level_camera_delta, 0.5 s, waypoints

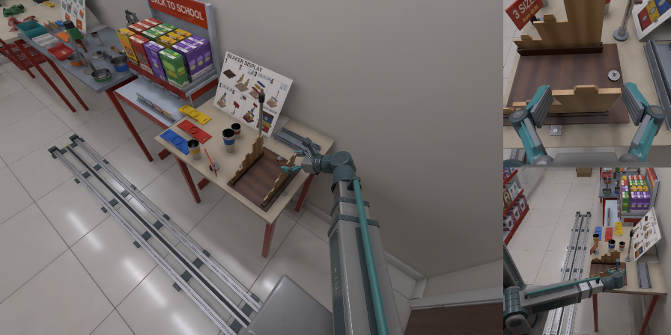R 156 709 543, -64 57 51, 62 0 79, 90. Base. Camera 1638, 0 81 58, 100 0 0

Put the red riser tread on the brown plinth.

R518454485500500500500 B500500500
